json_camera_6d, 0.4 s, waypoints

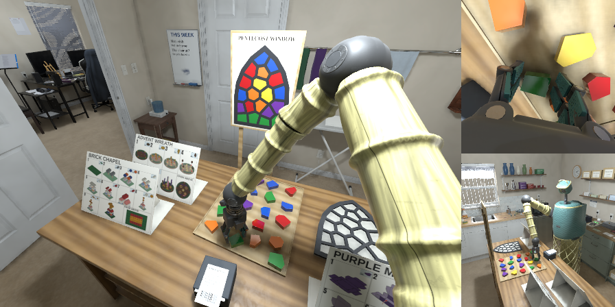R 16 336 795, 0 83 55, 93 -21 31, 63. Base. Head 0 33. Camera 1626, 0 -83 -55
{"arm": {"position": [0.016, 0.336, 0.795], "rotation": [-0.371, -0.512, 0.775, 0.929, -0.205, 0.309], "gripper": 0.063}, "base": [0.000, 0.000, 0.000], "head": [-0.003, 0.584]}

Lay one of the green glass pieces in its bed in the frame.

{"arm": {"position": [0.015, 0.345, 0.801], "rotation": [-0.370, -0.514, 0.774, 0.929, -0.204, 0.309], "gripper": 0.063}, "base": [0.000, 0.000, 0.000], "head": [-0.001, 0.584]}
